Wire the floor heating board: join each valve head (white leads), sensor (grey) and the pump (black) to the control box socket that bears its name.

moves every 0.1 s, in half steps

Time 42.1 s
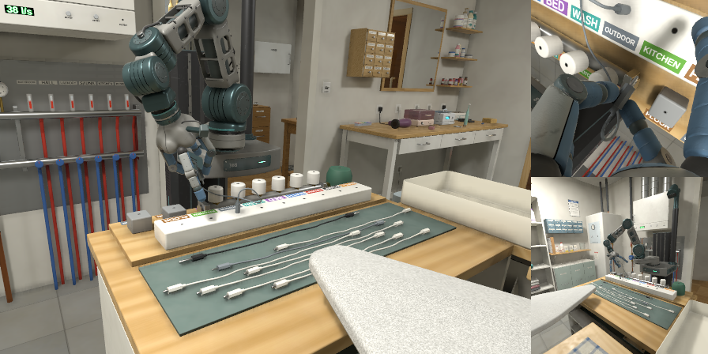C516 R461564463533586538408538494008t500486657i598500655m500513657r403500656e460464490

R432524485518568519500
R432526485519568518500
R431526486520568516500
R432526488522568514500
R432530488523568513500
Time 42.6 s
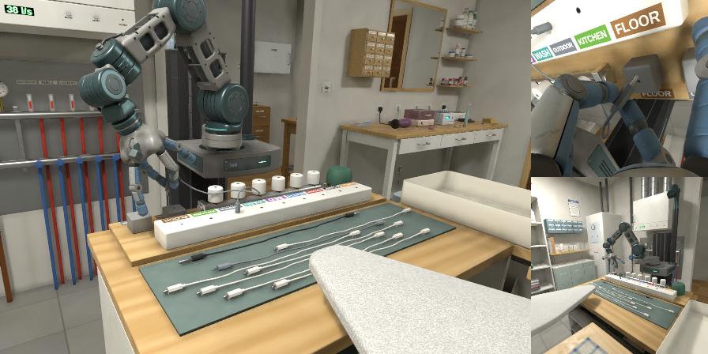C516 R441571459542586529423517561008t500486657i598500655m500513657r403500656e446470485

R436534487523566513500
R447538489518554509500
R461540492513538506500
R481528496508520504500
R494510499
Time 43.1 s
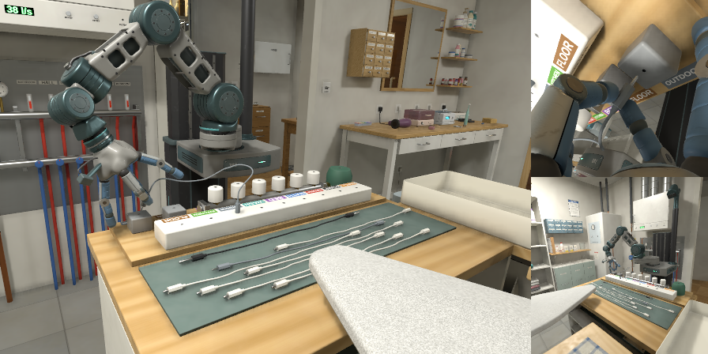C516 R429580456548585524455500589008t500486657i598500655m500513657r403500656e433478481

R500500500500500500500
hold
R500500500i499500501m500491495
R503500501498500501500
hold
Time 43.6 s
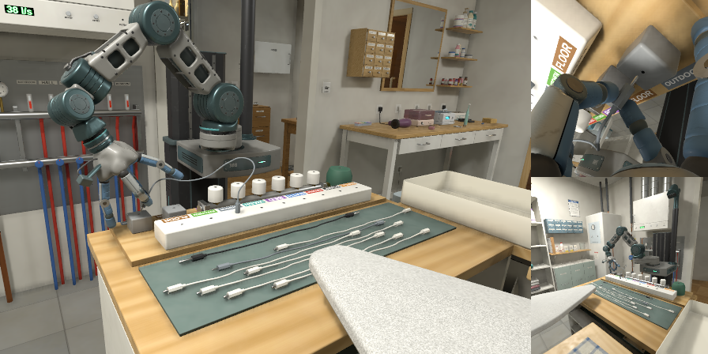C516 R430581456548585524455500589008t500486657i598500656m500513656r403500656e433478481

hold
hold
hold
hold
hold
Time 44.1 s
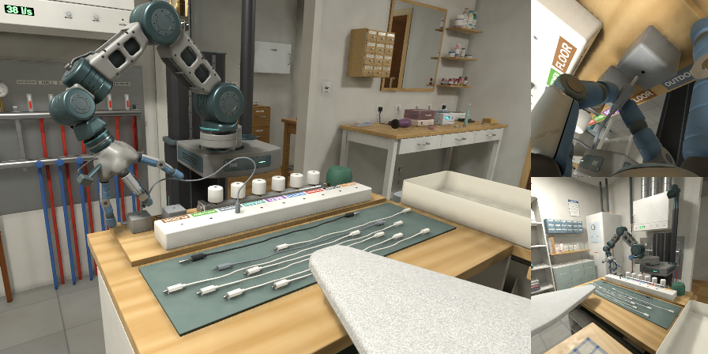C516 R430581457547585523455500589008t500486657i597500656m500512656r403500656e433478481

hold
hold
hold
hold
hold
